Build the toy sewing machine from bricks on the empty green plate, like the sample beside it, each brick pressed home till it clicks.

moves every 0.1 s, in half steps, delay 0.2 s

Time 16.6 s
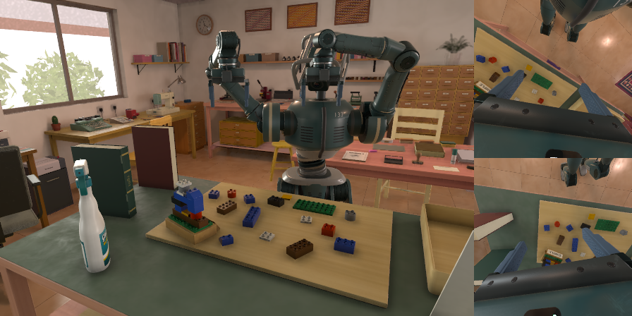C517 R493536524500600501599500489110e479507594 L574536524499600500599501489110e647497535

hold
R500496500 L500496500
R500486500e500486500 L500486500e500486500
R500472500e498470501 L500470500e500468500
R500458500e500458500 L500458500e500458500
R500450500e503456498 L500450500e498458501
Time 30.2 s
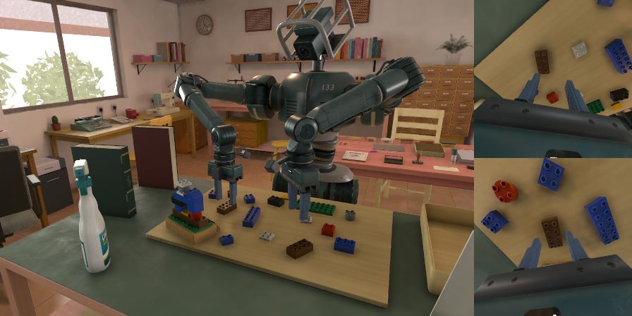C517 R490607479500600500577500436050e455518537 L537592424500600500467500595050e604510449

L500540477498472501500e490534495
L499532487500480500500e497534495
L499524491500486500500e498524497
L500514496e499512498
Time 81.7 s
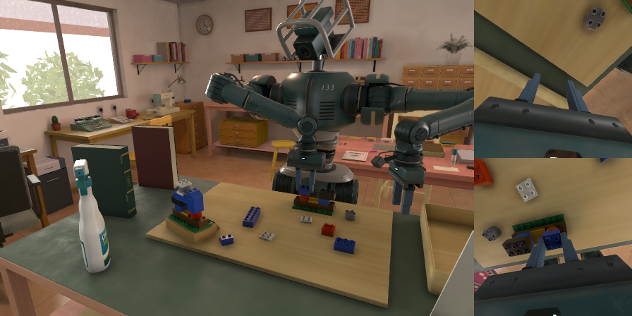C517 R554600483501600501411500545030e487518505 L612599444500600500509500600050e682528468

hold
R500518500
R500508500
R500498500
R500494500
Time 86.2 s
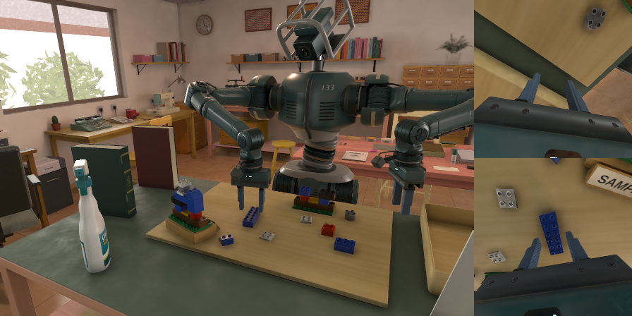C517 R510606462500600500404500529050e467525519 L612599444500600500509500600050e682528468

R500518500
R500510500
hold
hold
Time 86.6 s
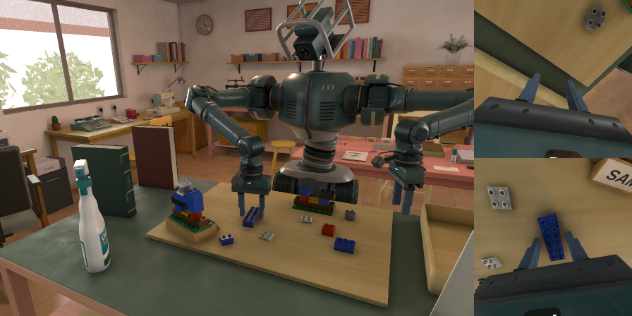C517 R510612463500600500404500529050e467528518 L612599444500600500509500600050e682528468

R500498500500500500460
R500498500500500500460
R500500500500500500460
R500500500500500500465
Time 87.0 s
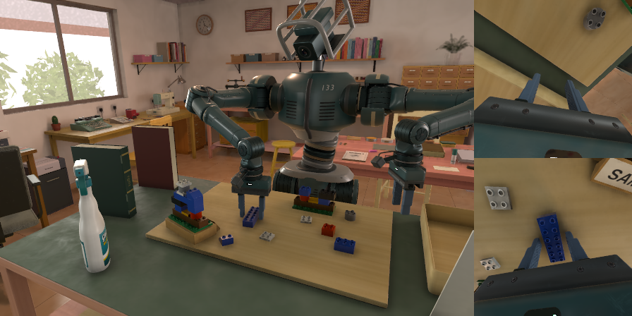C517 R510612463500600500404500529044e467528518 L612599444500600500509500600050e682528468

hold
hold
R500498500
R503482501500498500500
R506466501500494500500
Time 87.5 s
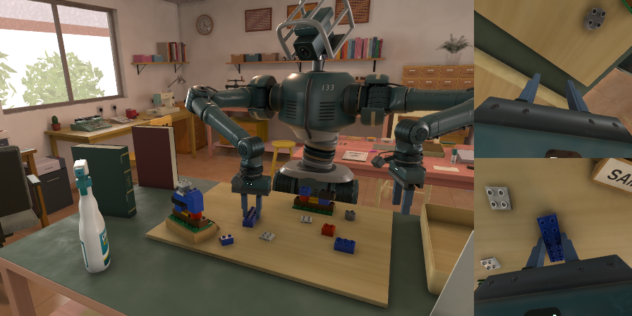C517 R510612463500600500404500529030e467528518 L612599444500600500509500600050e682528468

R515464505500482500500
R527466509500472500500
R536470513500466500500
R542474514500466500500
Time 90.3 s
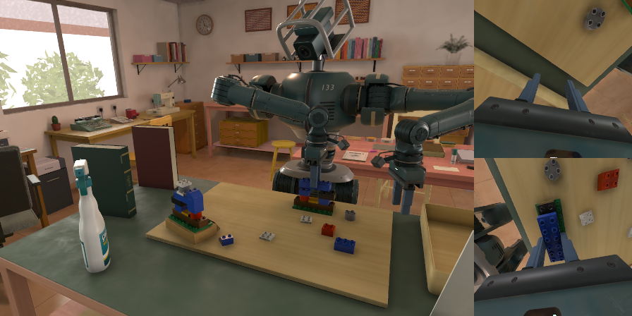C517 R562594480501600500455501411030e491519502 L612599444500600500509500600050e682528468

hold
R500502500
R500506500
R500508500
R499508498
R500506500
R500504500
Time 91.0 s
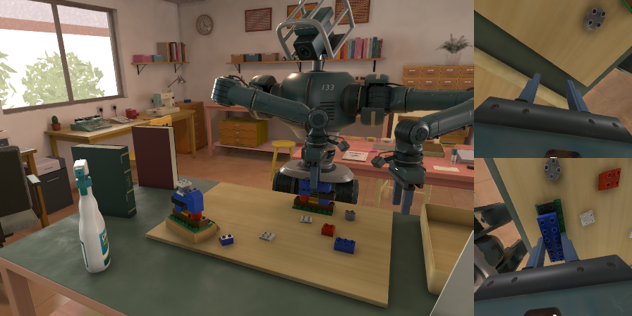C517 R562595480501600500454501411030e492520502 L612599444500600500509500600050e682528468

hold
R500504500503500501500
hold
R500504500500500500500
hold
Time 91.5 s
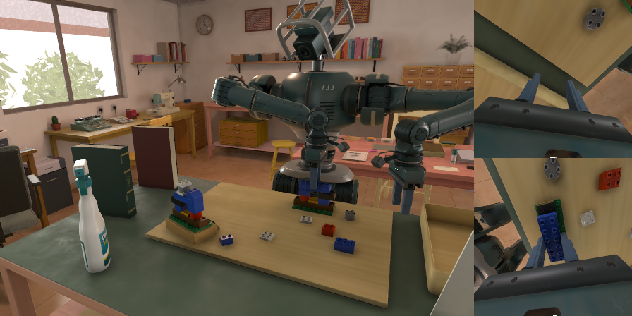C517 R562595480501600501454501411030e492520502 L612599444500600500508500600050e682528468

hold
R500514500
R500522500
R500528500
R500528500
R500528500
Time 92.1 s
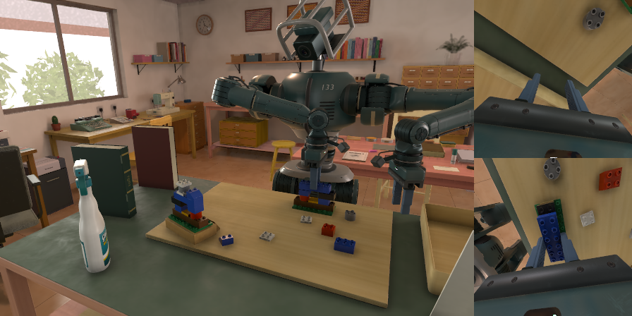C517 R562596480501600500454501411030e492521502 L612598445500600500509500600050e682528468

R500526500
R500512500
R500498500
R500494500
hold
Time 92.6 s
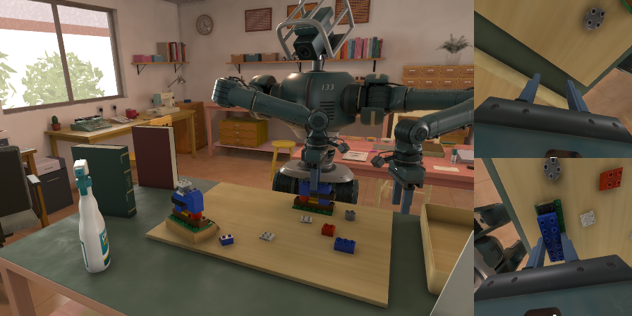C517 R562596480501600500454501411030e492521502 L612599445500600500509500600050e682528468

hold
hold
R500504500500500500507
R500506500
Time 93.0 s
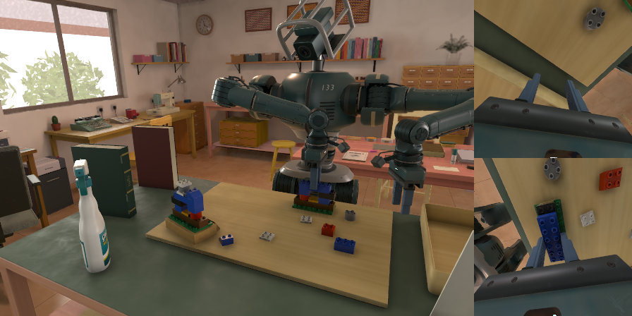C517 R562595480501600501454501411030e492521502 L612598444500600500509500600050e682528468

R500504500
hold
hold
hold
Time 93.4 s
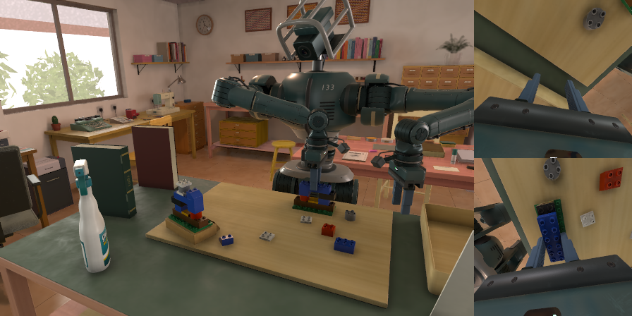C517 R562596480501600500454501411031e492521502 L612598444500600500508500600050e682528468

hold
R500502500500500500519
hold
hold
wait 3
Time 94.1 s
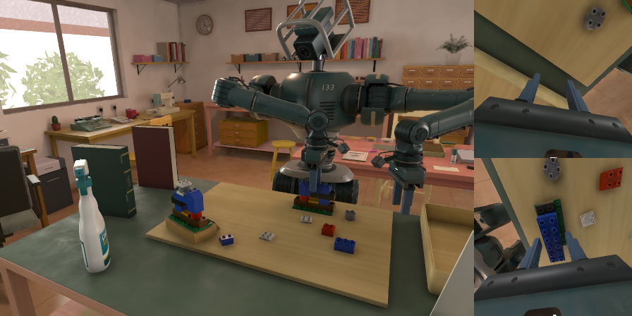C517 R562596480501600500454501411050e492521502 L612599444500600500509500600050e682528468

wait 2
R500488500
R499466498500498500500
R489460479500494500500
R471472447501490502500
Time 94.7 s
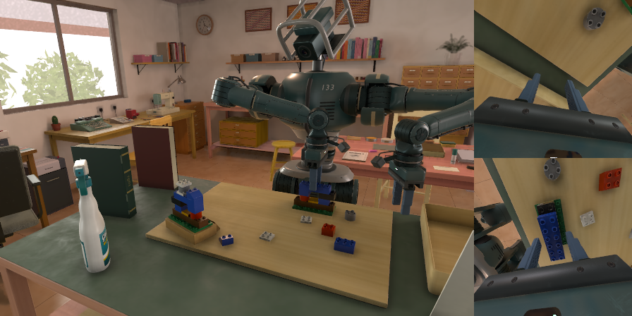C517 R562594480501600501455501411050e492521502 L612599444500600500509500600050e682528468

R459498424501486502500
R458528418500484500500
R464552431498484501500
R478566457498486501500e509532492
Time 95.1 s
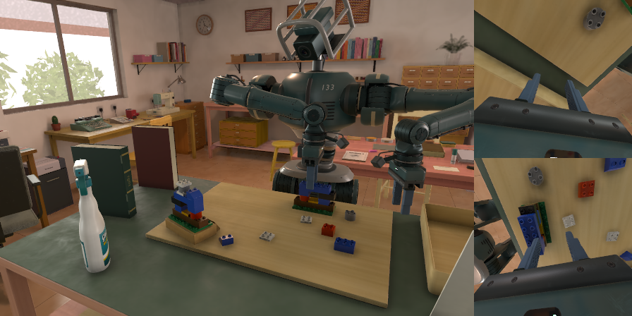C517 R555591467500600501463501407050e490519503 L612599444500600500509500600050e682528468

R489566479498490501500
R496552490498492501500
R499532498
R500516500
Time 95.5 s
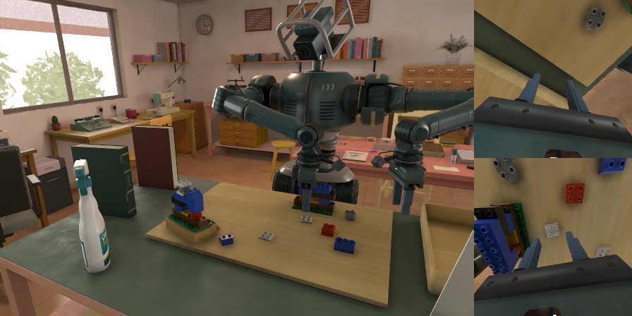C517 R551604459500600501472501404050e492527501 L612598444500600500509500600050e682528468

R500506500500500500500
hold
hold
R502518503
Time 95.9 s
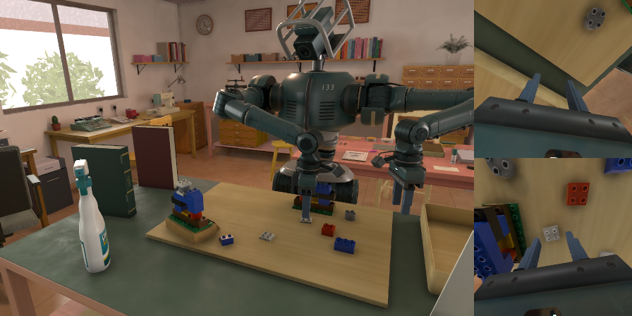C517 R551608459500600500473500404050e492530501 L612599444500600500509500600050e682528468

R503534505500498500500
R502532503
R500518500
R500508500
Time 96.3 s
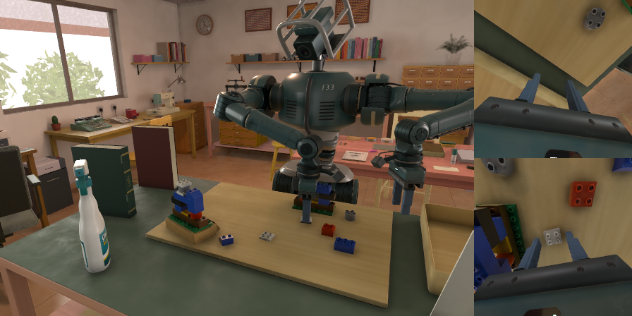C517 R551612459500600501474500403050e493532500 L612599444500600500509500600050e682528468

hold
hold
hold
R502500499500500500460
R500500500500500500460
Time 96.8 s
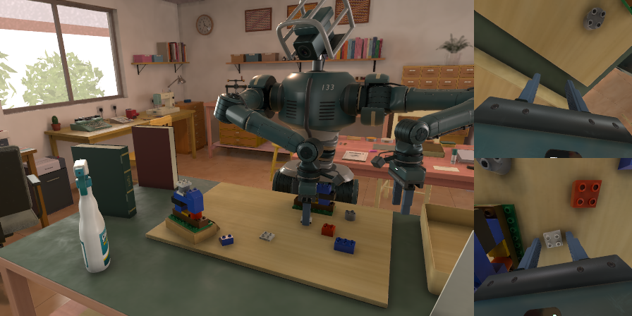C517 R551614459500600500474500403050e493533500 L612599444500600500509500600050e682528468

R500500500500500500460
R500500500500500500465
hold
hold
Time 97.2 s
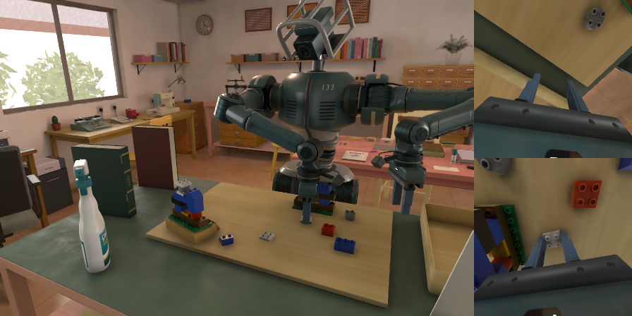C517 R551614459500600500474500403031e493533500 L612599444500600500509500600050e682528468

R500490500
R500472500500502500500
R501450502500506500500
R504432507500508500500
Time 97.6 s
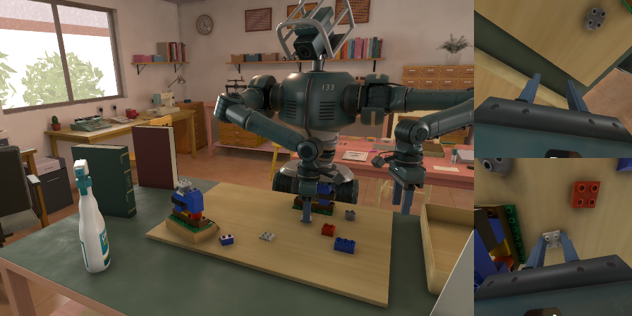C517 R551612459500600500474500404031e493533500 L612599444500600500509500600050e682528468

R512424516500512500500
R520424528502512499500
R530434540502512499500
R540448553500514500500
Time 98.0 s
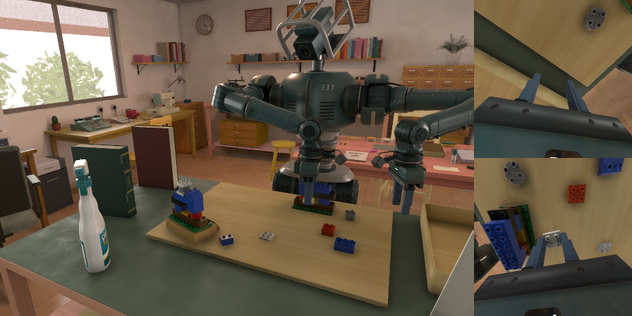C517 R553597462500600500467500406031e492525501 L612599444500600500509500600050e682528468

R544466559501514502500
R542486556503512501500
R532502544502508499500
R518518524502506499500
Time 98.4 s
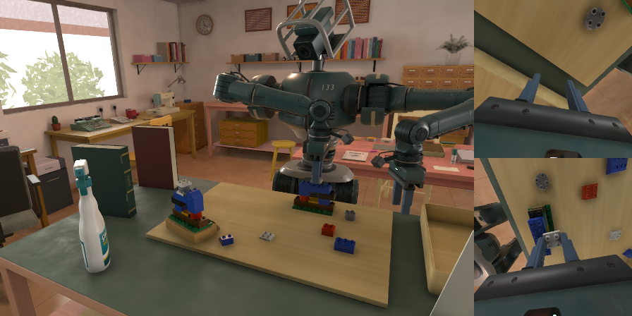C517 R562587473499600501457500410031e493517502 L612599444500600500508500600050e682528468

R508522509
R504514502
hold
hold
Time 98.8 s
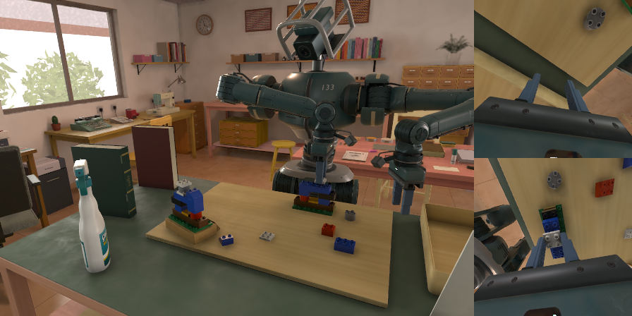C517 R565590478500600502454502411031e496518501 L612599444500600500509500600050e682528468

hold
R497502499
R498504497
R499504498
R500506500
R500508500
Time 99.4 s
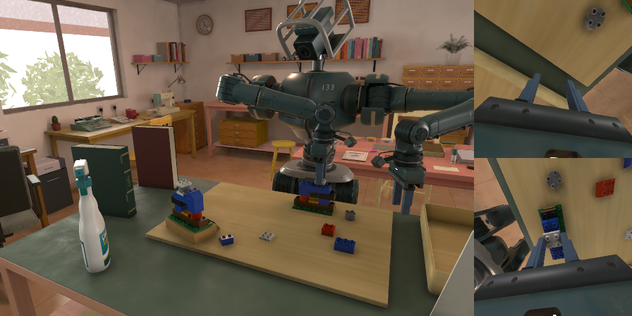C517 R565591478500600502454502411031e495519501 L612599444500600500509500600050e682528468

R500510500
hold
hold
R500512500
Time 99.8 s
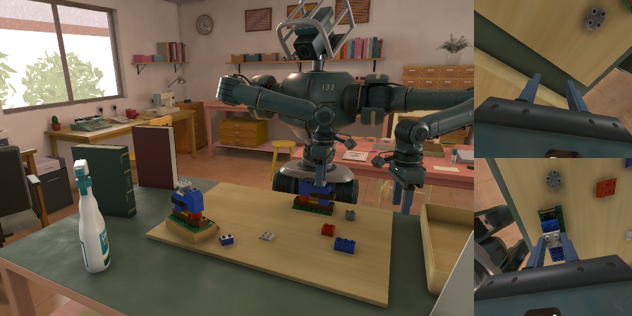C517 R565592478500600502454501411031e496519500 L612598444500600500509500600050e682528468

R500518500
R500518500
R500520500500500500500
hold
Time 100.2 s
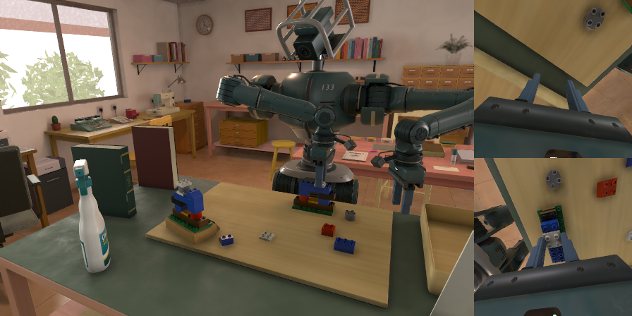C517 R565593478500600501454501411031e496520500 L612598445500600500509500600050e682528468

hold
R500508500
R500498500
R500496500
hold
R500496500
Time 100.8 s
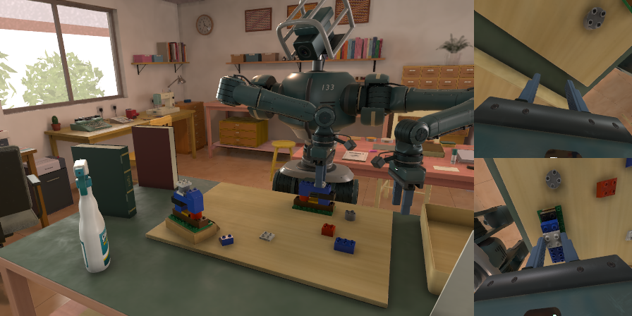C517 R565593478500600501454501411031e496520500 L612599444500600500509500600050e682528468

hold
hold
hold
R500504500500500500507
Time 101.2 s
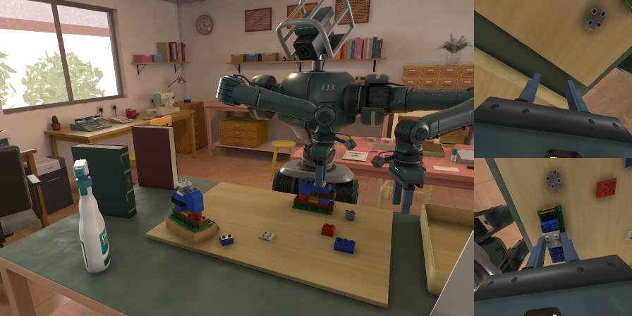C517 R565592478500600501454501411031e496519501 L612598444500600500509500600050e682528468

R500506500
R500504500
hold
hold
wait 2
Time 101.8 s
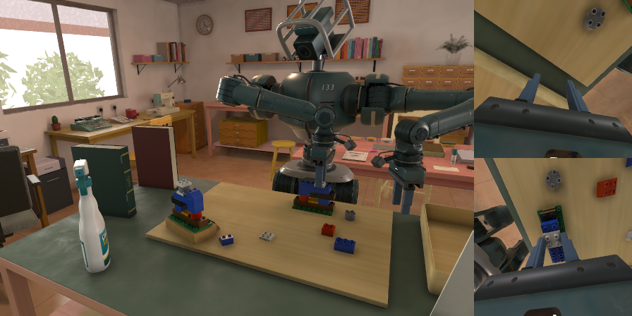C517 R565593478500600501454501411031e496520500 L612599444500600500508500600050e682528468

R500502500500500500519
hold
hold
hold
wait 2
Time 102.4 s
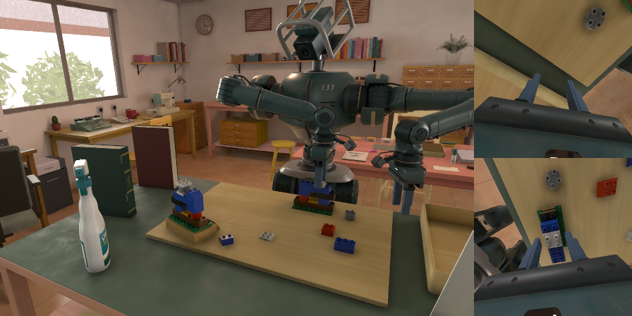C517 R565593478500600501454501411050e496520500 L612599444500600500509500600050e682528468

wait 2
R499488498500502500500 L493500504
R495468496500504500500 L480502510
R475462487500508500500 L466502517
R446470470500516500500 L454502524
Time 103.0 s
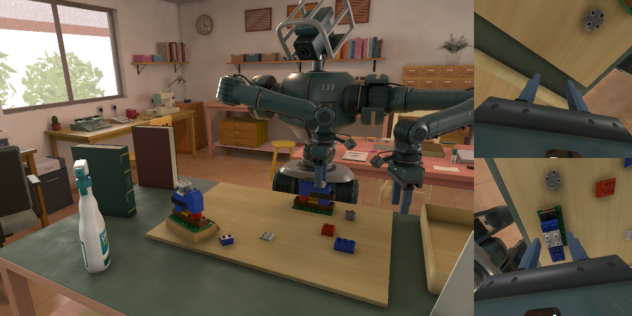C517 R565591478500600501453501412050e496519501 L611599445500600500509500600050e681528467

R424484454500522500500e456488523 L444502528
R412500447500522500500 L439504531
R411510445500522500500 L438504532
R412514447500524500500 L439506531e440484460
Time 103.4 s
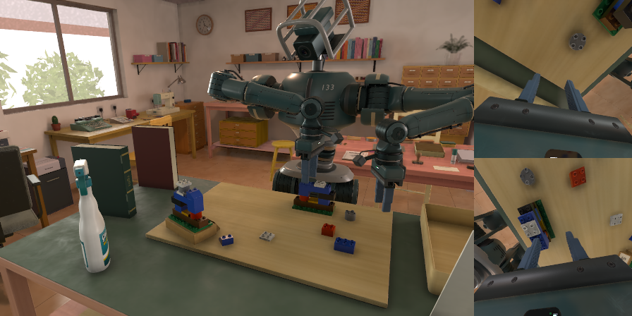C517 R552586470500600501442501419050e489516504 L600599450500600500509500600050e674525460

R412516447498524501500 L445510530e438486466
R411516445498524501500 L452514525
R412514447500522500500 L464518518
R412514447500522500500 L480520510
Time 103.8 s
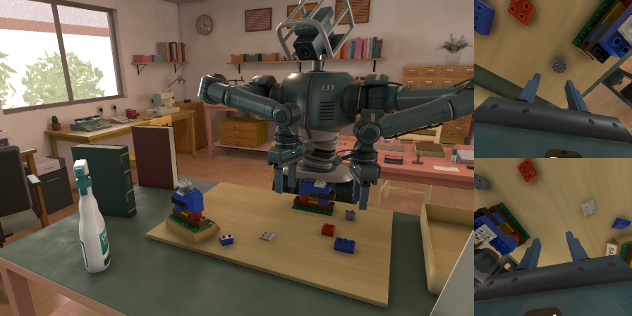C517 R532589458500600501428501431050e480519509 L588601457500600500508500600050e660522452

R412516447498524501500 L493516504
R411516445498524501500 L498510501
R411518445498524501500
R414520445498524501500
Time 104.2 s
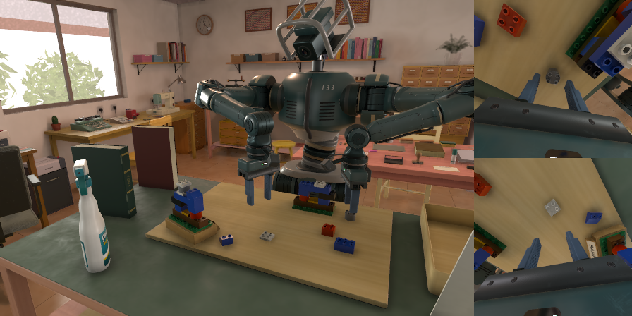C517 R512593446500600501417501445050e477523510 L584605459500600500508500600050e653524448

R425528452498520501500
R442538463498516501500
R463542476498512501500
R485540488
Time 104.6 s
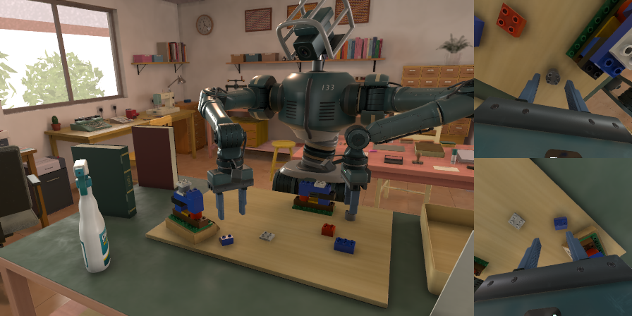C517 R494598435500600501409501459050e479529508 L583605459500600500508500600050e653524448

R498530497
R502518499
R502506499
hold
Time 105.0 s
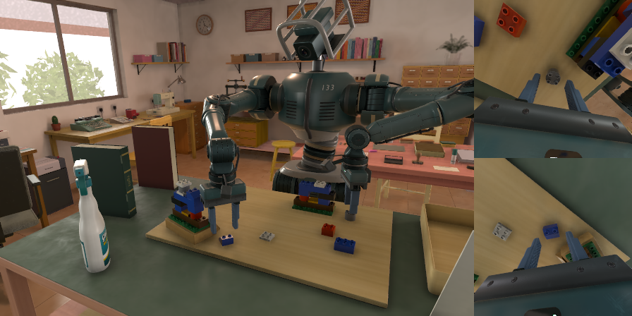C517 R491606432500600500407500463050e483535506 L583605459500600500509500600050e653524448

hold
L503518501
L503534501
L500530500
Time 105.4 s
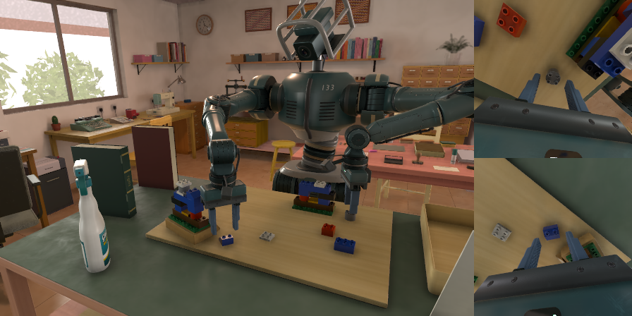C517 R491606432500600500407500463050e483535506 L583605459500600500509500600050e653524448

L500518500
L500508500
hold
hold
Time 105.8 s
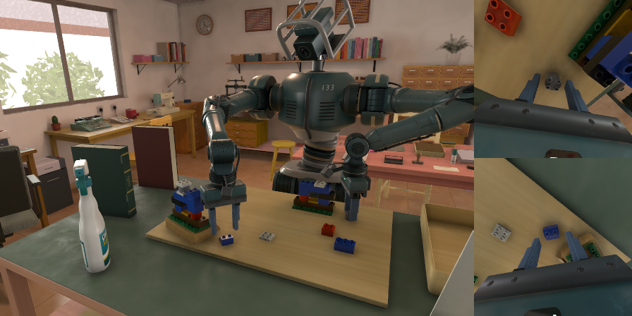C517 R491606432500600500407500463050e483535506 L584611459500600500509500600050e652527448

L500500500500500500460
L500500500500500500460
L500500500500500500460
L500500500500500500464
hold
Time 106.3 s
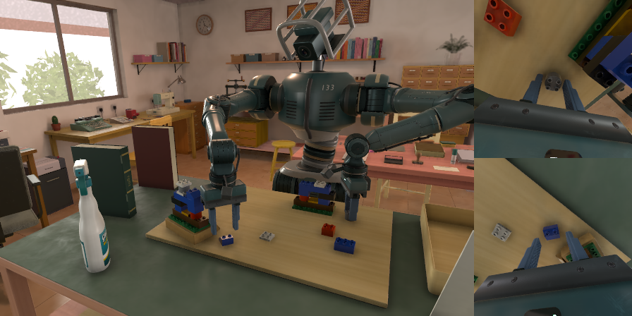C517 R491606432500600500407500463050e483535506 L584611459500600500508500600036e652527447

hold
L500498500
L500480500500502500500
L498458501500506500500
L496438505500512500500e504466507
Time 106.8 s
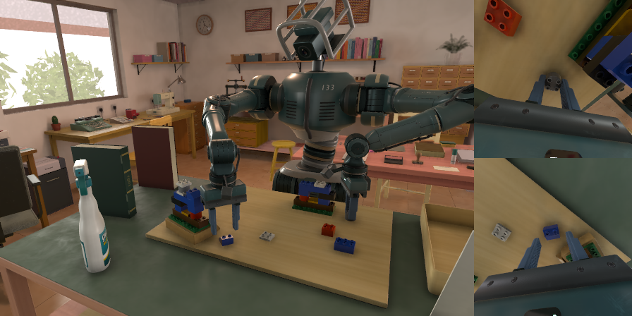C517 R491606432500600500407500463050e483535506 L584611459500600500508500600030e652527448

L489426509502518499500
L477420519502524499500
L465426531499524498500
L451440542499524498500
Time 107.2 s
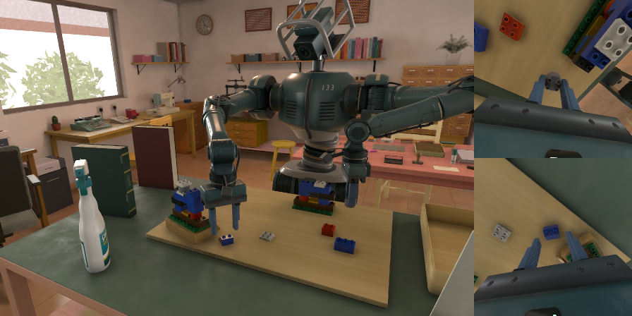C517 R491606432500600500407500463050e483535506 L583598460500600500517500599029e653520449

L441456549502524499500
L441474549500522500500e423472490
L449490544500520500500e427480494
L467508530501514502500e450496496
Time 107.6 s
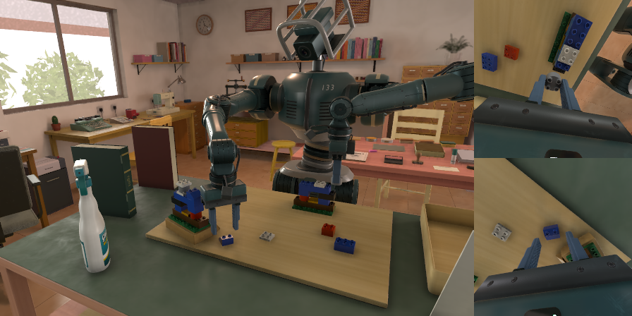C517 R491606432500600500407500463050e483535506 L572584469501600500536500593029e641513447

L483520515501508502500
L493518504
hold
L500502500
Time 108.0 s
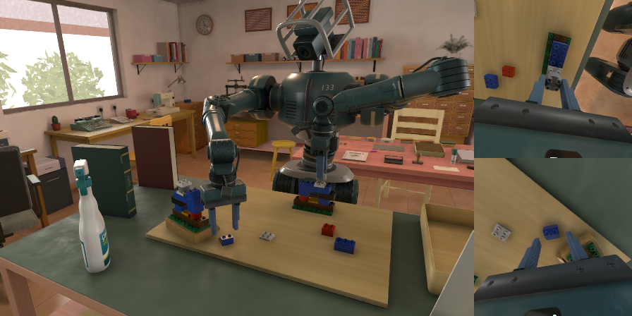C517 R491606432500600500407500463050e483535506 L564585476501600499546500589029e630511446

hold
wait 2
L500504500
L498506501
L498508501500502500500
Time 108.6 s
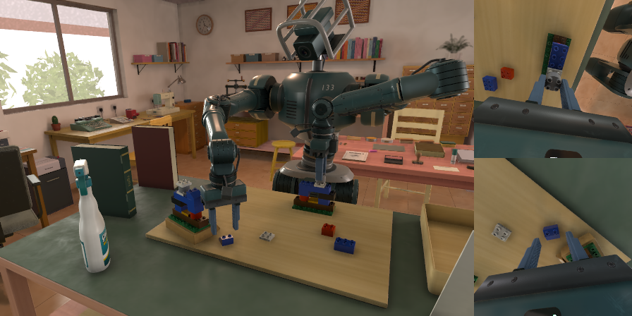C517 R491606432500600500407500463050e483535506 L564586476501600500546500589029e629512445

L500510500
hold
hold
R503504501500502500488 L500510500
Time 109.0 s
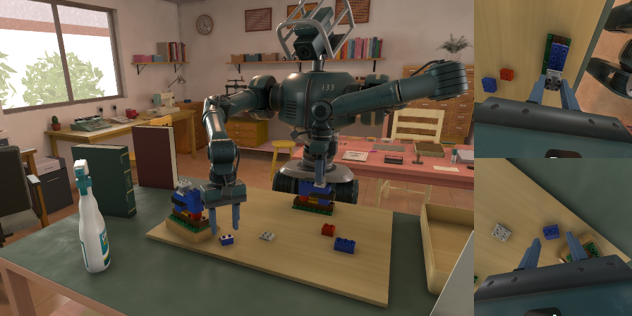C517 R491606432500600500407500463050e483535506 L564588476501600500547500588029e628512445

R504506500 L501516502
R503510498 L501518502
R502514499 L500518500
R500520500
